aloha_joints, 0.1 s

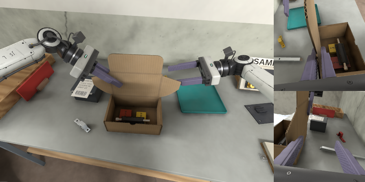R joints 61 32 -62 46 141 -79 -96, 587 -109 969, 0 97 -26, 100 0 0, 82. L joints 69 48 -71 86 -60 65 -63, 515 104 982, 0 -77 -64, -100 -1 0, 9. Torso joints 386. Base. Head 4 48. Camera 148 6 1353, 66 5 -75, 8 -100 0
[1.211, 0.844, -1.235, 1.508, -1.056, 1.139, -1.104, 0.07, 1.073, 0.556, -1.077, 0.797, 2.454, -1.376, -1.670, 0.64, 0.386, 0.000, 0.000, 0.000, 0.078, 0.846]

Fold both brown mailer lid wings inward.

[1.211, 0.844, -1.235, 1.507, -1.055, 1.140, -1.104, 0.00, 1.073, 0.557, -1.077, 0.798, 2.454, -1.376, -1.670, 0.64, 0.386, 0.000, 0.000, 0.000, 0.078, 0.845]
